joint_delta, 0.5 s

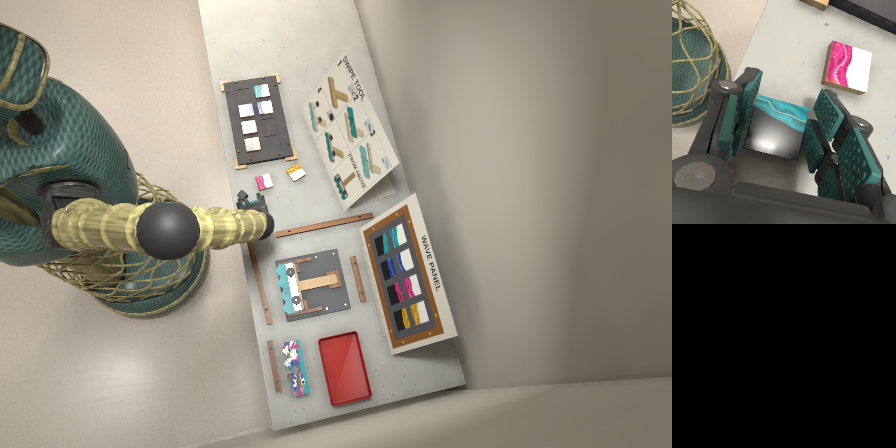R joints 145 24 2 131 -145 28 -139, 532 -164 46, -6 61 -79, 100 8 -1, 49. Torso joints 599. Base. Camera 552 -790 1601, 14 30 -94, 97 -24 7

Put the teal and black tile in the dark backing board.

R550487575546626401583491 B500500500
